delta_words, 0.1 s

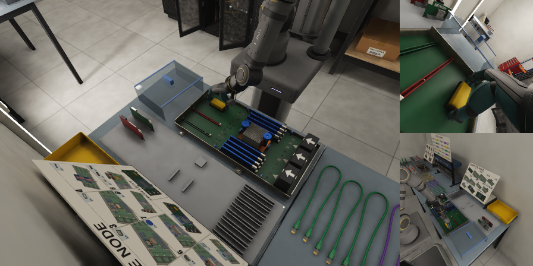R 39 658 607, 0 100 2, -77 -1 64, 69, tips 12 -2 104, 18 80 105, 3 80 105. Base. Camera 684, -4 81 58, 100 5 0

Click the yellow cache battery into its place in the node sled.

R right 1 up 2 close 1t500500500i500500500m500500500 B500500500
